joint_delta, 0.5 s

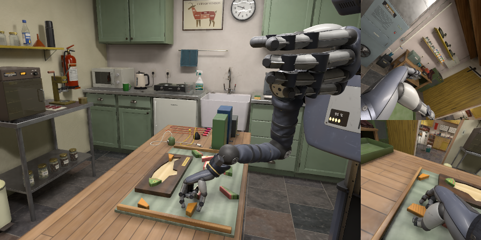R joints -26 15 6 127 -4 -62 65, 399 -319 853, 33 25 -91, 64 -77 2, 24, tips 15 20 125, 15 73 126, 7 44 74, -10 40 66, -21 39 60. L joints 57 14 -32 128 -2 -95 129, 572 78 1370, 77 -63 -1, -63 -77 12, 96, tips 15 12 123, 21 -106 124, 4 -106 125, -13 -107 122, -28 -104 102. Torso joints 774. Base. Camera 826 288 1358, -51 -82 -26, -85 53 1

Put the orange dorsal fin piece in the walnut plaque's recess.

R501500500499499500500492t500505500i500496500m500500500r500501500l500500500 B500500500
